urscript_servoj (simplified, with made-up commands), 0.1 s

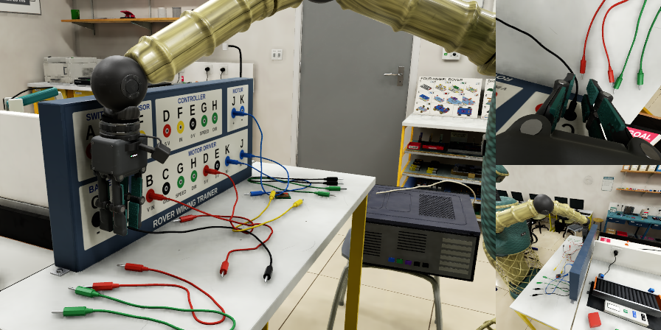R joints 115 -13 53 72 -52 -60 68, 745 317 941, 6 1 -100, 0 100 1, 24. Torso joints 635. Camera 224 888 1233, 42 -87 -25, -90 -44 1
servoj([2.0102, -0.2348, 0.9218, 1.2590, -0.9038, -1.0537, 1.1861])
rq_move(200)
set_torso([0.635])

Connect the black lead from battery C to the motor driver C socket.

servoj([2.0143, -0.2323, 0.9223, 1.2633, -0.9020, -1.0538, 1.1863])
